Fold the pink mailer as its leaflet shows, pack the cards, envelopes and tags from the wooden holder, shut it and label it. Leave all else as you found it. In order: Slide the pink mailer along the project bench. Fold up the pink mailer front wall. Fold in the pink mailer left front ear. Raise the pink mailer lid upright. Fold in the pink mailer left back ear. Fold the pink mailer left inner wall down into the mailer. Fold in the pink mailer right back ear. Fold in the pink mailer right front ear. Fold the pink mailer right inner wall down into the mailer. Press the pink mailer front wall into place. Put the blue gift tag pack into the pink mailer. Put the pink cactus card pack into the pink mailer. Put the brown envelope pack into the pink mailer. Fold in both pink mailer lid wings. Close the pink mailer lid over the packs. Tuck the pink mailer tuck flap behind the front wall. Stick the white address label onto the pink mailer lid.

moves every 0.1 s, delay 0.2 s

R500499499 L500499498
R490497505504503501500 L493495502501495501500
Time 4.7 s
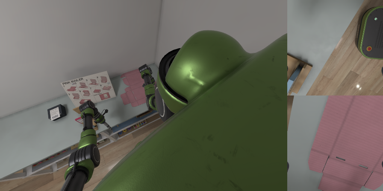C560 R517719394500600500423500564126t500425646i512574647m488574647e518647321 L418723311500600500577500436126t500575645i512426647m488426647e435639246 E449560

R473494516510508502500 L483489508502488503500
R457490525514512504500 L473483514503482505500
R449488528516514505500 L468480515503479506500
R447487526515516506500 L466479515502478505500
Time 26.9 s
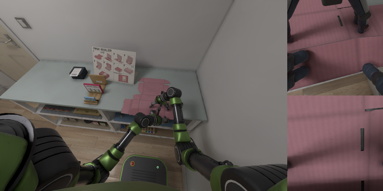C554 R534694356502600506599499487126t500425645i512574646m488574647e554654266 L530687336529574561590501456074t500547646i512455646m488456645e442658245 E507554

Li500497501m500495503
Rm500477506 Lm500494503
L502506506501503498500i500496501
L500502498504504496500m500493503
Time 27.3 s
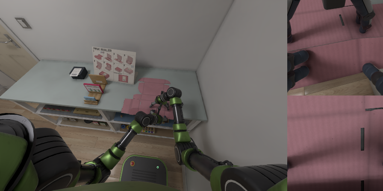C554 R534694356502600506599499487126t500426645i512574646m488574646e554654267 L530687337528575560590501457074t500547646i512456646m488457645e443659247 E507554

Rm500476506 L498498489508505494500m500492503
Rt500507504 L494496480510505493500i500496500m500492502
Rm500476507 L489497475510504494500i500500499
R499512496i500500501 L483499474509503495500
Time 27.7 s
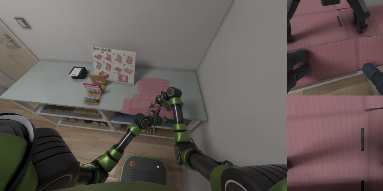C554 R533694356502600506599499487126t500425645i512574646m488574646e554654266 L530686334531570564589501455077t500547646i512452647m488454648e441658244 E507554

R499512496t500507503 L479503476508502495500i500501500m500502499
R499512495 L475507479508501495500m500504498
R499512494 L471509482507500496500
R498512492t500506502 L468512484507500496500m500502499
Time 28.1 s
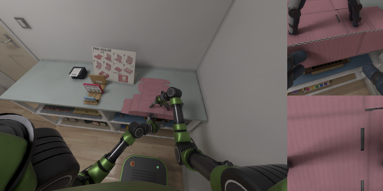C554 R533693356501600506599500487126t500426646i512574647m488574646e554654266 L525686326537563569588500453078t500547646i512454646m488449648e431656233 E507554

L468512486506500497500
R498512492i500499500 L477509491
L488504495502500499500
Rt500505501i500499499
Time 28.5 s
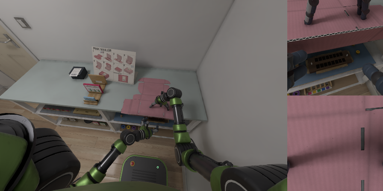C554 R533693355501600506599500487126t500426646i512574647m488574646e554654264 L515689320540555574588500453077t500547646i512454647m488453647e423651221 E507554

hold
hold
R499512493t500505502
hold
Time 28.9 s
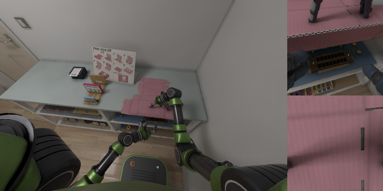C554 R533693355502600506599499488126t500426645i512573646m488574647e554654264 L512690319540553575588500452077t500547646i512454647m488453647e422650218 E507554

Rt500504502 L500500499
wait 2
L496499501494499497500
L492498503487499493500
L489497504482499490500
L489496504480500489500
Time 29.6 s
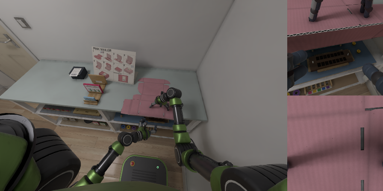C554 R533693354502600506599499488126t500425645i512573646m488574647e554654264 L511690319541555573588497453077t500547646i512454647m488453647e422650218 E507554

L489496505480500489500
Rm500476506 L488496505480499489500
Rt500504502 L487497505480499490500
L486497504480499490500
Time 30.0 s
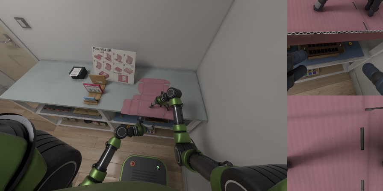C554 R533693355502600507599499488126t500425645i512573646m488574647e554654264 L508689320547564561587478456077t500547646i512453647m488453647e431651216 E507554

L485497505480500490500
L484497505480499489500
Ri500501501 L481496507480499489500
L478495507480499490500
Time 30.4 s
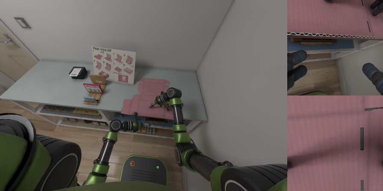C554 R533693354502600507599499488126t500425646i512573646m488574647e554654264 L503688322556571542583455466077t500547646i512453647m488453647e439653219 E507554

L473494509480500490500
Ri500499500m500477506 L468494511480500490500
L463492515480500490500
L460491518481499490500
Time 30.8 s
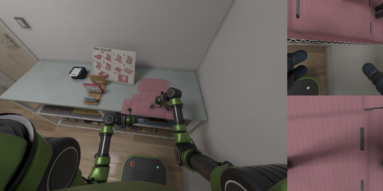C554 R533693354502600506599499488126t500425646i512575647m488574647e554654264 L496687324564572528577440478077t500547646i512453647m488453647e446656226 E507554

L465490524484499492500
L475491528489500494500
L490491533494500497500
L502491535497500499500
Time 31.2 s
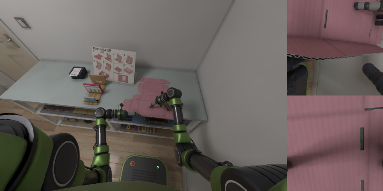C554 R533693354502600506599499488126t500425646i512574646m488574647e554654264 L484684330572568512569428494077t500547646i512453647m488453647e448658239 E507554

L514491534
L523491531
L530492525
L535494519
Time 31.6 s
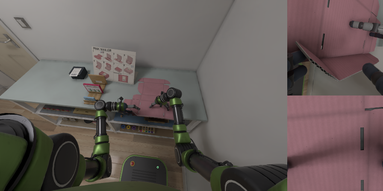C554 R533693354502600506599499488126t500425646i512574646m488574647e554654264 L483681341574567508567426498077t500547646i512453647m488453647e445659252 E507554

L538498509
Rm500478506 L539501501i500501500
L538505492
L534507486
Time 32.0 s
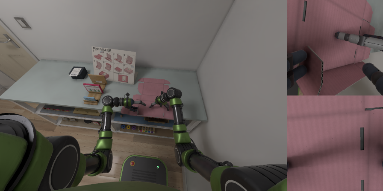C554 R533693354502600506599499488126t500425646i512574646m488574647e554654264 L496679348574567508567426498077t500547646i512453647m488453646e446658258 E507554

Rt500504501 L525506485m500502500
L513503489
L497494501
L484483513
